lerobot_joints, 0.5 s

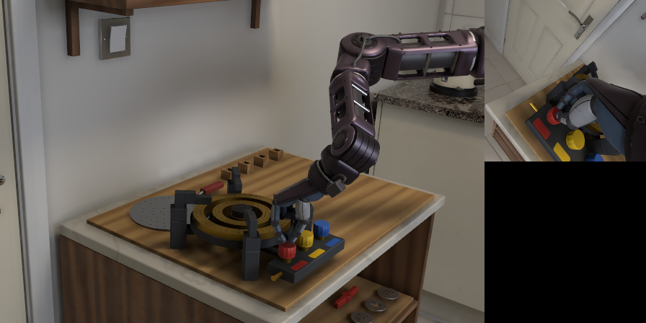R joints 87 50 -111 85 -125 81 -59, 546 -357 101, 3 1 -100, 26 -97 0, 2, tips 13 32 103, 19 46 104, 5 46 104, -8 34 55, -18 33 50. Torso joints 762. Base. Camera 1424 184 613, -75 -56 -34, -61 79 5
{"j1.pos": 87.4, "j2.pos": 49.9, "j3.pos": -111.2, "j4.pos": 84.7, "j5.pos": -125.2, "j6.pos": 81.3, "j7.pos": -59.2, "grip.pos": 2, "thumb_x.pos": 13.2, "thumb_y.pos": 32.1, "thumb_z.pos": 102.9, "index_x.pos": 19.5, "index_y.pos": 46.2, "index_z.pos": 104.3, "middle_x.pos": 5.3, "middle_y.pos": 46.3, "middle_z.pos": 104.4, "ring_x.pos": -8.3, "ring_y.pos": 33.9, "ring_z.pos": 54.7, "little_x.pos": -17.8, "little_y.pos": 32.9, "little_z.pos": 49.7, "t1.pos": 762.2, "forward.pos": 0.0, "left.pos": 0.0, "turn_left.pos": 0.0}

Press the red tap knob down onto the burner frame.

{"j1.pos": 90.2, "j2.pos": 48.1, "j3.pos": -117.7, "j4.pos": 83.4, "j5.pos": -122.5, "j6.pos": 77.8, "j7.pos": -57.5, "grip.pos": 5, "thumb_x.pos": 12.5, "thumb_y.pos": 29.9, "thumb_z.pos": 104.5, "index_x.pos": 20.1, "index_y.pos": 48.8, "index_z.pos": 105.4, "middle_x.pos": 5.1, "middle_y.pos": 48.9, "middle_z.pos": 105.1, "ring_x.pos": -8.3, "ring_y.pos": 33.8, "ring_z.pos": 55.2, "little_x.pos": -17.4, "little_y.pos": 32.9, "little_z.pos": 48.7, "t1.pos": 757.1, "forward.pos": 0.1, "left.pos": 0.0, "turn_left.pos": 0.0}
